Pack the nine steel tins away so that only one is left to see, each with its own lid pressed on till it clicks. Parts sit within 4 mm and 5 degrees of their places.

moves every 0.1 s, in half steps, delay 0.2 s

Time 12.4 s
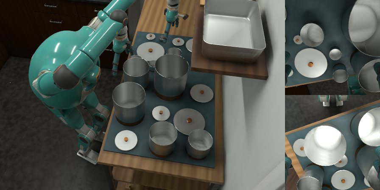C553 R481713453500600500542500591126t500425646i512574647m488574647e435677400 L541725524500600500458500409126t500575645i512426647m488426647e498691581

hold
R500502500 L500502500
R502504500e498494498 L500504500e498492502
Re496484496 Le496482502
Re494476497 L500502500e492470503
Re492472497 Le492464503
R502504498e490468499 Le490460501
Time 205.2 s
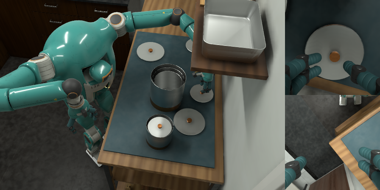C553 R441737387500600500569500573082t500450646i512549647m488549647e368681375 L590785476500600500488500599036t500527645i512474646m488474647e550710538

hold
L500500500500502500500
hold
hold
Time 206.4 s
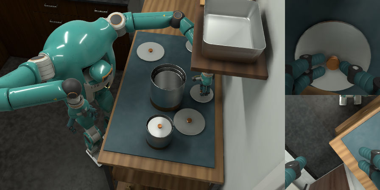C553 R441737387500600500569500573082t500450646i512549647m488549647e368681375 L591794477500600500488500599016t500516643i512483645m488484645e550713536

Lt500505502i500502501m500502501
Lm500504501
hold
L500500500i500505500m500505500
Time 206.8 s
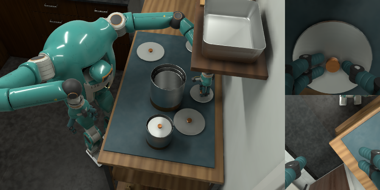C553 R441737387500600500569500573082t500450646i512549647m488549647e368681375 L591795477500600500488500599025t500523645i512481646m488482647e550714536

Li500505500m500506500
Lm500506500
Li500505500m500506500
Li500505500m500500499
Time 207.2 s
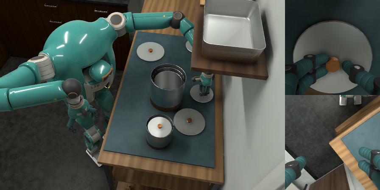C553 R441737387500600500569500573082t500450646i512549647m488549647e368681375 L591795477500600500489500599020t500523646i512487646m488486647e550714536

Li500505500m500499499
Li500505500
Lt500495499i500503499m500505499
Lt500487496i500508496m500511497
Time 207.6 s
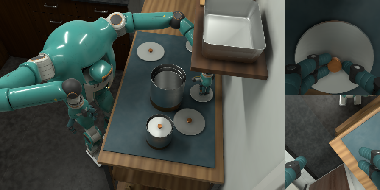C553 R441737387500600500569500573082t500450646i512549647m488549647e368681375 L591795477500600500488500599018t500523646i512490647m488487646e550714536

Lt500485495i500509495m500512496
Lt500485495i500511495m500511496
Lt500483493i500512494m500513494
Lt500481492i500514493m500515493
hold
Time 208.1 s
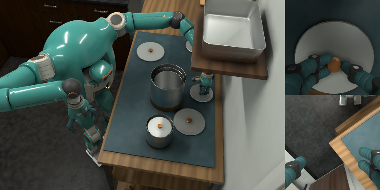C553 R441737387500600500569500573082t500450646i512549647m488549647e368681375 L591795477500600500488500599013t500521645i512492646m488490646e550714536

L500496500t500480492i500515493m500516493
L499482498
L499464494
L494444475
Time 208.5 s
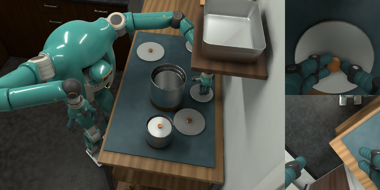C553 R441737387500600500569500573082t500450646i512549647m488549647e368681375 L591794477500600500488500599012t500520645i512492646m488490646e550714536

L488428454
L481418439
L478414434t500478490i500516492m500519491
L475412433t500475488i500519491m500521490e494462449
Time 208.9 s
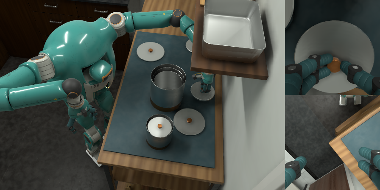C553 R441737387500600500569500573082t500450646i512549647m488549647e368681375 L588779468500600500489500599012t500520645i512492646m488490646e550709532

L473412434t500473486i500520489m500523488e491460447
L472412435i500520490e489464448
L469414435e487466445
L462422434e483468442
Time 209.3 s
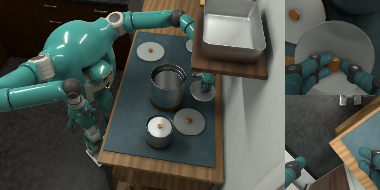C553 R441737387500600500569500573082t500450646i512549647m488549647e368681375 L583762456500600500489500599011t500520645i512493646m488491646e549703524

L452426431e479468443
L439446425e478476441
L428474422e479488440
L419494426e481492451
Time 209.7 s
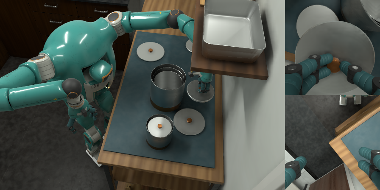C553 R441737387500600500569500573082t500450646i512549647m488549647e368681375 L574746442500600500489500599011t500519644i512492646m488490646e545695512

L412506434e484496458
L407518445e486500466
L402524452498502501500e487502471
L399528462e489502474
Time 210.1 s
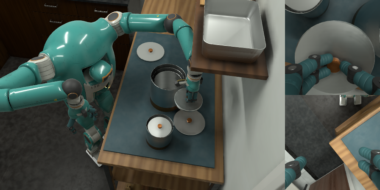C553 R441737387500600500569500573082t500450646i512549647m488549647e368681375 L553746425500600501489499599011t500519644i512492646m488490646e540693499

L397526470
L392530478500500500500
L395524483
L405522491
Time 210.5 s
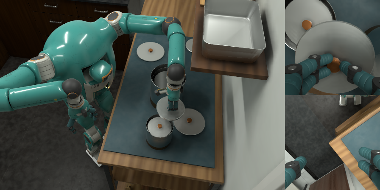C553 R441737387500600500569500573082t500450646i512549647m488549647e368681375 L531752419500600500489500599011t500519644i512492646m488490646e538694494

L418520497
L441514499e490496487
L462508500
L481504500
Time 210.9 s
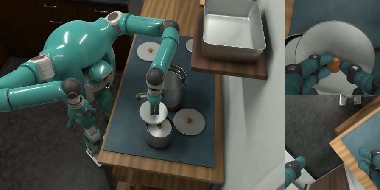C553 R441737387500600500569500573082t500450646i512549647m488549647e368681375 L513756417500600500489500599011t500519644i512492646m488490646e535694490

hold
hold
hold
L509496492497502499500t500474487m500524487
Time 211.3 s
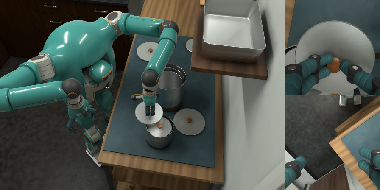C553 R441737387500600500569500573082t500450646i512549647m488549647e368681375 L511757417500600500489500599011t500519644i512492646m488490646e535694489

L517496482496502498500
L529502468494500494500
L537510458491500494500
L539512457492500495500
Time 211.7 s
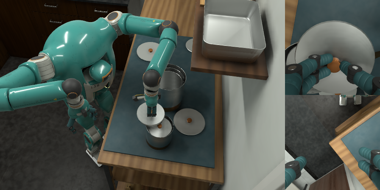C553 R441737387500600500569500573082t500450646i512549647m488549647e368681375 L515757414502600498490503599011t500519644i512492646m488491646e534695488

L537512461495500496500
L526510470496500498500
L518508480
L510506489
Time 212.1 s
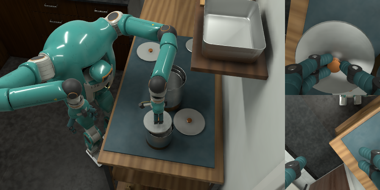C553 R441737387500600500569500573082t500450646i512549647m488549647e368681375 L522759405504600494490507599011t500519644i512492646m488491646e532698483

L503506498
L500506500
L500506500
L502504499
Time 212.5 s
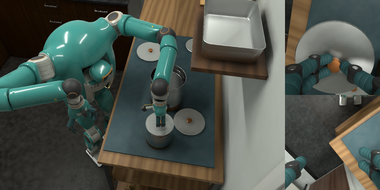C553 R441737387500600500569500573082t500450646i512549647m488549647e368681375 L523761404504600493490507599011t500519644i512492646m488491646e532699483

L502502496
L502502496
L502502496503500501500
L503502498504500502500
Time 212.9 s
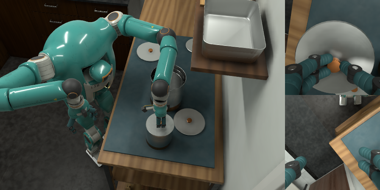C553 R441737387500600500569500573082t500450646i512549647m488549647e368681375 L524761403504600493490507599011t500519644i512492646m488491646e532700482

L502504499505500504500
L502506499505500504500e496500493
L500504500e497498495
L500502500e499498498
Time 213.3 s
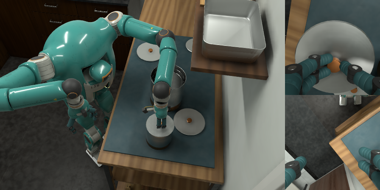C553 R441737387500600500569500573082t500450646i512549647m488549647e368681375 L524762403502600496490504599011t500519644i512492646m488491646e531701481

L500496500500500500500t500474488i500519491m500525486
hold
hold
L500502500
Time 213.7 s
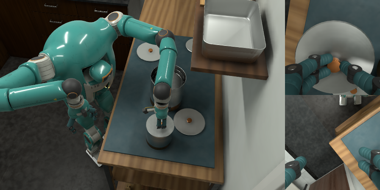C553 R441737387500600500569500573082t500450646i512549647m488549647e368681375 L524763403502600497490503599011t500519644i512492646m488491646e530700480

L500504500
L501506502
L501508502
L500512500
L500516500
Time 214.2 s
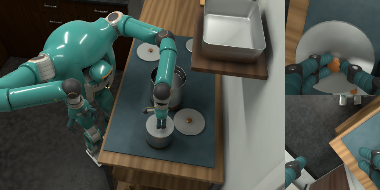C553 R441737387500600500569500573082t500450646i512549647m488549647e368681375 L524763403501600497490504599011t500519644i512492646m488491646e531701480

L500520500
L500522500
L501526502
L501528502t500473487i500521489m500522489
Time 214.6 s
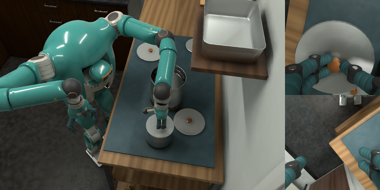C553 R441737387500600500569500573082t500450646i512549647m488549647e368681375 L524764403501600497490504599011t500519644i512492646m488491646e530701480

R502500499 L502500499
hold
R502498499
L501502502
hold
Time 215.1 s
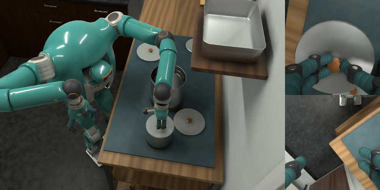C553 R441738387500600500569500573082t500450646i512549647m488549647e368682375 L524764403501600498490502599011t500519644i512493646m488490646e530702479

hold
L501492502
L501480502
L500464507
